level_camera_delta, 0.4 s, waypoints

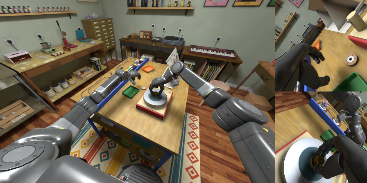R 128 447 468, 0 100 0, -97 0 26, 26, tips 15 26 125, 24 66 126, 6 67 125, -10 40 66, -21 39 60. L -11 492 681, 11 91 39, -67 36 -64, 43, tips 15 -18 124, 24 -76 126, 6 -76 125, -10 -40 66, -21 -40 59. Base. Camera 578, 0 68 73, 100 0 0

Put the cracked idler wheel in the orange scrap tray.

R502500498500558499481t500511497i499494498m500495499r500500498l500501498 L500500500499501500499t500500500m500500500r500500500l500500499 B499500500
